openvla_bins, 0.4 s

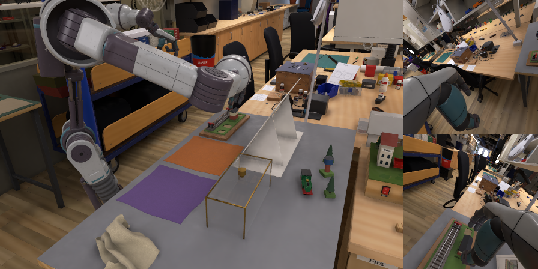R 163 -158 1547, -12 86 50, 49 -39 78, 65, tips 21 15 153, 33 101 155, 10 101 154. L -194 -459 1831, 3 90 44, -90 22 -38, 35, tips 21 -20 153, 21 -96 155, 9 -54 93. Base. Camera 1506, -3 -90 -44

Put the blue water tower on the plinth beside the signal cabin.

121 133 110 128 131 129 136 128 129 128 128 128 128 127 127 128 128 128 128 128 128 128 75 128 128 128 128 128 128 128 128 128 128 128 128
